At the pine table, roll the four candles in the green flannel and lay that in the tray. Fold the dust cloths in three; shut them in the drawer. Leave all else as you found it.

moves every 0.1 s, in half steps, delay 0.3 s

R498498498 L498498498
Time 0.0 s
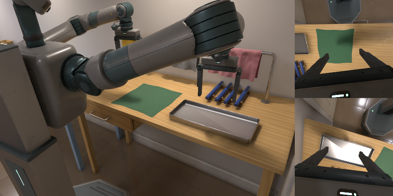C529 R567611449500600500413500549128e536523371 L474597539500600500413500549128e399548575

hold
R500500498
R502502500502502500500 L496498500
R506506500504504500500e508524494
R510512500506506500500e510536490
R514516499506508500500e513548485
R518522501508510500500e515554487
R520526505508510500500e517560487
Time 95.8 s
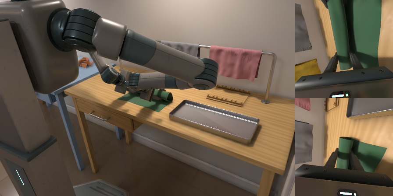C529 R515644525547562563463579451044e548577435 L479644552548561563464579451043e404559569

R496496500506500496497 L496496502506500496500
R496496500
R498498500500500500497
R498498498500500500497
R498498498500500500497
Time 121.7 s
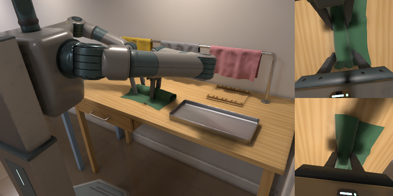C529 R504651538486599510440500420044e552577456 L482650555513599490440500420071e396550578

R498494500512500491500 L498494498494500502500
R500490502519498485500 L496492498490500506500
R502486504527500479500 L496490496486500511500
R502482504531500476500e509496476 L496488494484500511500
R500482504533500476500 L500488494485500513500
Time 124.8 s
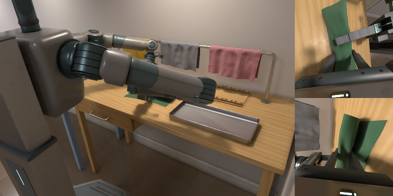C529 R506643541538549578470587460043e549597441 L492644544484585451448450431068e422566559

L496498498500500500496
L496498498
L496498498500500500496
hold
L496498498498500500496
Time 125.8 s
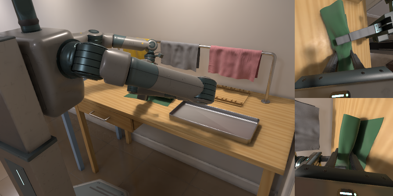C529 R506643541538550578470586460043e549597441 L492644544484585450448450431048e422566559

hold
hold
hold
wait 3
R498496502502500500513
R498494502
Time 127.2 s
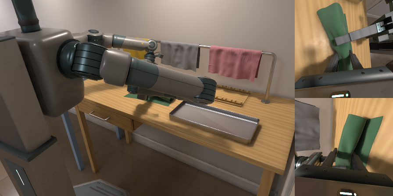C529 R506642541537549578470587460057e549597441 L492644544484585450448450430043e422566559

R489488484
hold
hold
hold
hold
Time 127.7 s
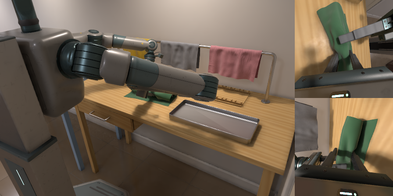C529 R504640538534557575465582454057e551593441 L492644544484585450448450431043e422566559

R498498498500500500500
R500498498496500502520
R502498496490500506500
R506496494483500513500 L496498500502500498500
R512496491473500519500
R513496487467500526500 L498498500504500496500
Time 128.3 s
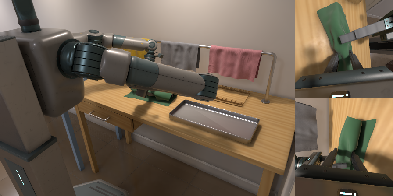C529 R504640537534558574465581453065e551593441 L492645544484585450448450431042e422566559

R515494485463500528500 L498498498504500496500
R519494479463498530500 L498500498508500494500
R525492475465498530500 L498504500512500491500
R533492468467496532500 L498510502519500485500
R538490464470496533500 L500516504525500481500e467468532
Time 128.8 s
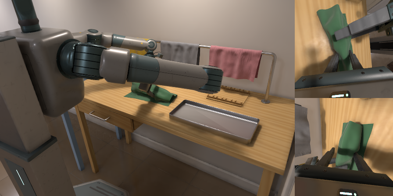C529 R507640535525575562455565439077e554583440 L492645544486586452447452430042e420565561

R540490464470496535500e514446453 L500518504529500479500
R535490470468498536500 L500516504531500476500
R527490479466500534500 L500510502533500474500
R517492487463500530500 L500506504535500474500
R510494492463500528500 L502502506535500472500
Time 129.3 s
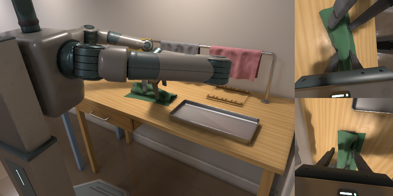C529 R514639529505591542445537426077e558572431 L493647545495593464443468424042e414560566

R506496496463500528500 L502500506535500472500
R502498498465500526500 L502498506535500472500
R498500502465500526500 L502496504537500472500
R488502507465500524500 L502492504537500472500
R481506511465500522500 L502490504537502472500
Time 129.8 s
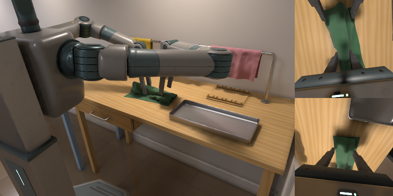C529 R519638527483597518440504420077e559567435 L494649546513599489440499420042e409548571

R473508515465498520500 L500488504537502472500
R467510520467498518500e472512593 L500486504537500472500
R461510522467498516500 L500486504537500472500
R457510524471498513500 L502484506537500472500
R453510522473498511500 L504484504537500472500e516526493
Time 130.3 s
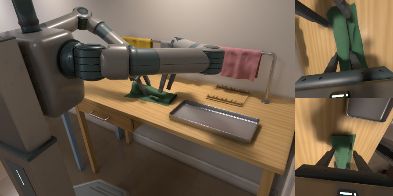C529 R517639528466594493442474423077e556568449 L494648547532594515443531424042e409537569

R455512522477498511500 L504484504537500470500e520534491
R457512518481498511500 L504486502537500470500e523542489
R461512514484498509500 L502486504537500470500e525544487
R464514510488498507500 L502488502535500472500
R470512507492500506500 L502488502529500477500
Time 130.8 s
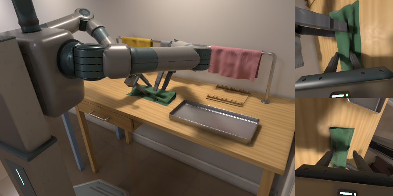C529 R509641533457586473447452430077e549571467 L495645548549579537452560436042e412540567

R476510503 L502492502521500483500
R484510499496500504500 L502496504
hold
R490508494
hold
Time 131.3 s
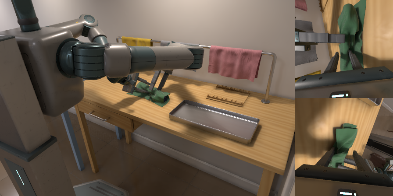C529 R503643536453582467450444434077e544574475 L495643548562558553464580452042e417548564

hold
R498498500500500500500 L498498500
hold
hold
hold
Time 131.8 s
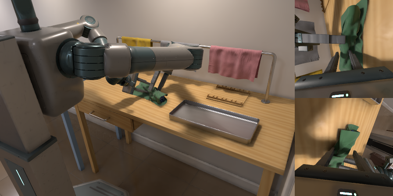C529 R503643536453582466450444434077e544574476 L495643548563556554466582454042e417548564

hold
hold
hold
hold
hold
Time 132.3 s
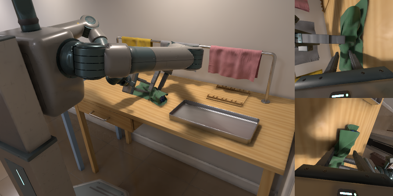C529 R503643537453582467449444434077e544574476 L495642548563556554466582454042e417548564

hold
hold
hold
L498498498500500500508
R500494500 L496496496
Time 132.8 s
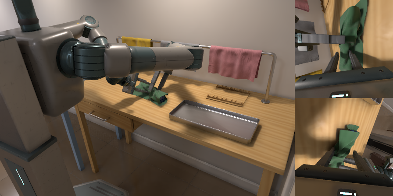C529 R503643537453582467449444434077e544574476 L495642548562556554466582454042e417548564

R504486502 L492492492
R510476508 L485488489
R515468511 L481482487
R517464511502500498500 L477480485498500500500
R519462511504500498500 L475478487496500502500
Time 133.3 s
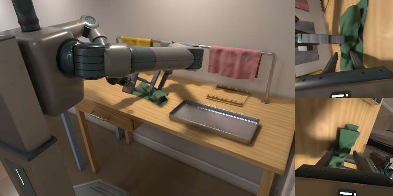C529 R503643537453581467450444434077e544574476 L495642548562557554465582454050e417548564

R522460505510500494500 L474472495488500509500
R528458501515500487500 L472466503481500515500e459438524
R530456495521500483500 L471460513473500521500e443418531
R530458491523498481500 L469460516467500526500e435410529
R529458489525498481500 L469458520465500526500e431408525
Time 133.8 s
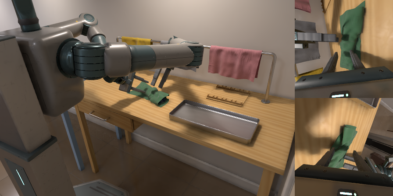C529 R507636539454583468449446433077e544570476 L491639545562559553464580452050e416545565

R527460487525498481500 L469458524463500526500
R527458485525500481500 L469454526463500526500
R523456481523500483500 L469452530463500528500
R519456475521500485500e523466441 L469450531463500528500
R515456473519500485500e519472445 L470448535463500526500
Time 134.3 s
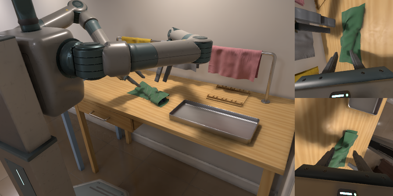C529 R514628538465592482444464425077e551563465 L485631549550578538452561437050e403527571

R515456471519500485500e517474445 L468446540465500526500
R513454471517500487500e515476447 L466446542465500526500
R513454469517500487500e513480447 L464448540463500526500
R513454471515500487500e513480447 L466448538463500526500
R509458476514500489500 L469454530467502524500
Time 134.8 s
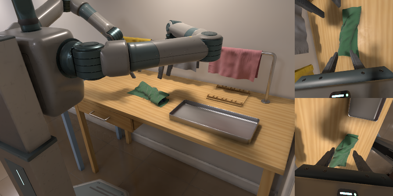C529 R519619533477597498441484421077e556557452 L479621556533593515443532424050e390512572

R507468480512500491500 L475464521475502517500
L483478511484502511500
R502490492
L494496500
hold
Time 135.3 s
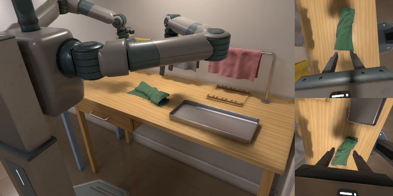C529 R521611528485598509440498420077e558552441 L473611564516598492440504420050e382516577

hold
R486512495500500500460 L504512498502500500460
R476526491500500500460 L514528495502500500460
R459550484500500500460 L526552493500500500474
R449566480 L536568490e554544493
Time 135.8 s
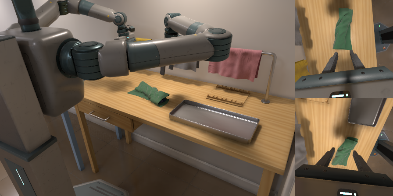C529 R522610527486598510440500420077e559552440 L472610565514598489439500420050e381517578

R439578475 L541578488e562552491
R437580475 L543580488e562554489
R439578475500498500460 L541578486e558558489
R445574479500498500472 L535574488e550556490
R457558484 L526560491e538548492
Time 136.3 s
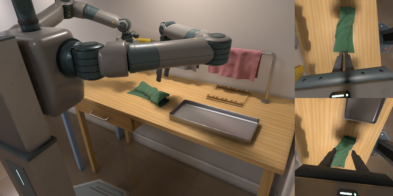C529 R515620524486598510440500420050e559557440 L478620563514598489439499420009e389523577

R471544487 L516544495e526538495
R484532493 L508532496e516530497
R492530496 L502530498e512530499
R496528498 L500528498
R496530498 L498528500
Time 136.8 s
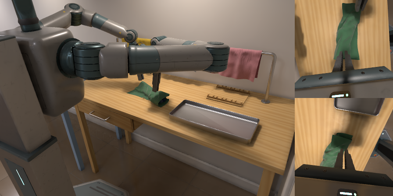C529 R505634520486599510440500420007e558564441 L485635561514598489439499420009e398533575

R498524498 L498524498
R498518498 L498518500
R498510500 L498510500
hold
hold
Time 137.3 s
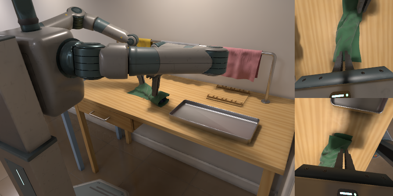C529 R504641519486598510440500420007e558567441 L486641561514598489439499420009e399538575

hold
hold
hold
R498504498 L498506498
R498510498 L498512498
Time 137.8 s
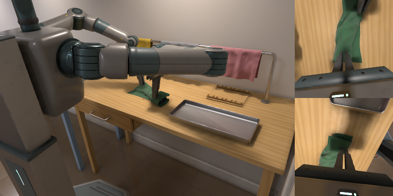C529 R504643519486598510440500420007e557568441 L486642561514598489439500420008e400539575

R498510498 L498512498
hold
hold
hold
hold
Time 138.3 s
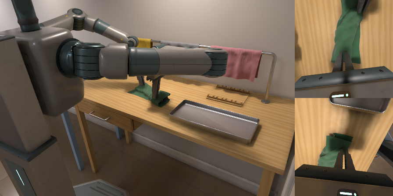C529 R504644519486598510440500420007e557568441 L486644561514598489439500420008e400539575

R498498500
R498500500 L498502500
R498506500 L496506500
R498508500 L496510500
hold
